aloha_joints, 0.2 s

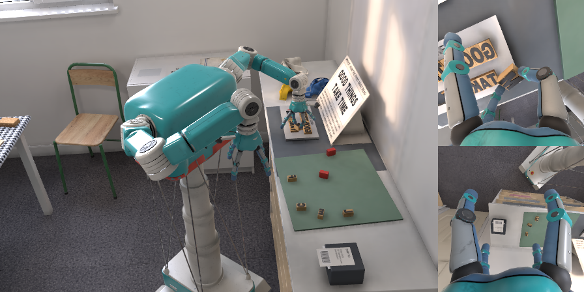R joints 99 53 -60 90 -72 110 154, 446 -183 439, -1 0 -100, 0 100 0, 126, tips 0 -73 123, 72 0 123, 0 72 123, -72 0 123. L joints -46 67 27 117 -102 74 -27, 188 556 85, 9 -12 -99, 88 -45 14, 35, tips 0 25 123, 90 0 114, 0 -24 124, -89 0 113. Torso joints 546. Base. Camera 1110 -1042 1288, -55 60 -58, 77 63 -8
[-0.809, 1.171, 0.470, 2.034, -1.775, 1.289, -0.479, 0.28, 0.000, 0.025, 0.123, 0.090, 0.000, 0.114, 0.000, -0.024, 0.124, -0.089, 0.000, 0.113, 1.729, 0.917, -1.041, 1.575, -1.249, 1.920, 2.690, 1.00, 0.000, -0.073, 0.123, 0.072, 0.000, 0.123, 0.000, 0.072, 0.123, -0.072, 0.000, 0.123, 0.546, 0.000, 0.000, 0.000]

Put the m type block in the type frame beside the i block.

[-0.928, 1.054, 0.607, 1.969, -1.778, 1.272, -0.340, 0.16, 0.000, 0.022, 0.122, 0.090, 0.000, 0.114, 0.000, -0.020, 0.122, -0.089, 0.000, 0.113, 1.729, 0.917, -1.041, 1.576, -1.250, 1.919, 2.690, 1.00, 0.000, -0.073, 0.123, 0.072, 0.000, 0.123, 0.000, 0.072, 0.123, -0.072, 0.000, 0.123, 0.546, 0.000, 0.000, 0.000]
